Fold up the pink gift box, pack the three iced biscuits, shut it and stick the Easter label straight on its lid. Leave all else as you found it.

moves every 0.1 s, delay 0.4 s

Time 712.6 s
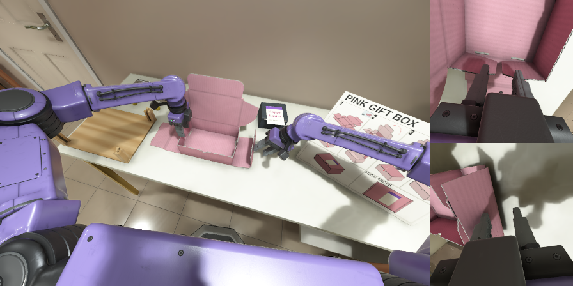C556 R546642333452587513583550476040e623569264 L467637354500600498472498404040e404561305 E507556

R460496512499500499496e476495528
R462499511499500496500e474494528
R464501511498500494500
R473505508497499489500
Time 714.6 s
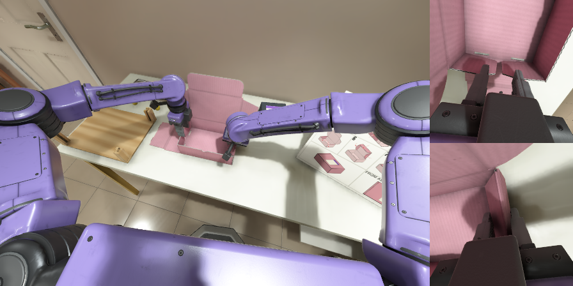C556 R522645344504592538596507473031e581548292 L467637354500600498472498404040e404561305 E507556

R508508502500501490500
R506510502499501492500
R505511502499501494500
R505512502
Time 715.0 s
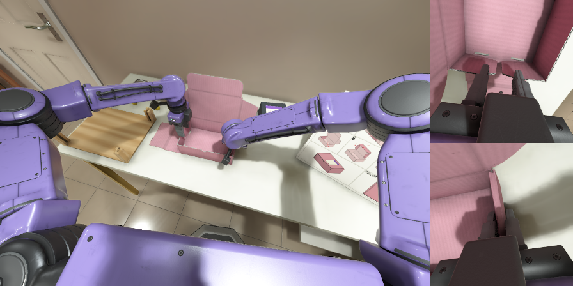C556 R524646345513588546596499474016e576546293 L467637354500600498472498404040e404561306 E507556

R504513502499501497507e497509504
R504516502
R504519502
R504520501
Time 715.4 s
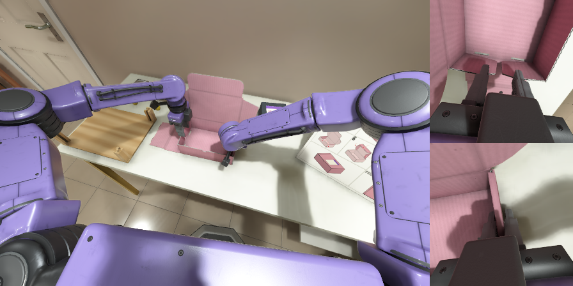C556 R525646345519586547596493474015e573545293 L468637354500600499472499404040e404561306 E507556

R504520501
R503519501
R504519501
R504519501
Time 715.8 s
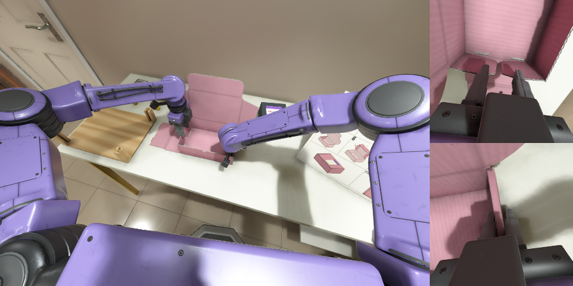C556 R525648345520586547596492474016e573547294 L467637354500600498472499404041e404561306 E507556

R504519502
hold
R504516502
R504511502
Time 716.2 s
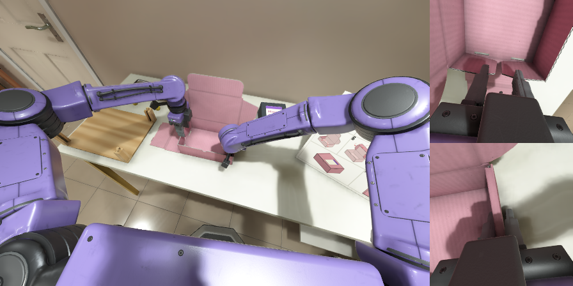C556 R525650345519587546596493473016e573549295 L467637355500600499472499404041e404561306 E507556

R503506502500500497510
R502501502501500500506
R501498503502500504492
R500497503502500505492
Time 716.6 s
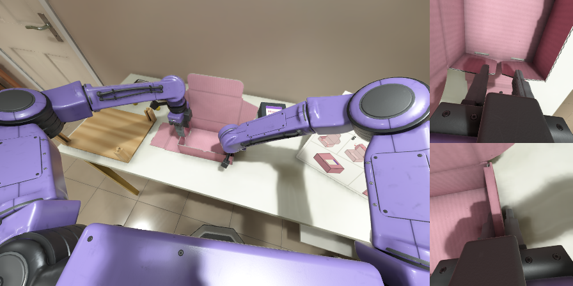C556 R525651345519587546596493473016e572549295 L467637355500600499472499404041e404561306 E507556

R500497503502500505492
R501501503e507503500
R502504502501500501493
R502504502501500500493
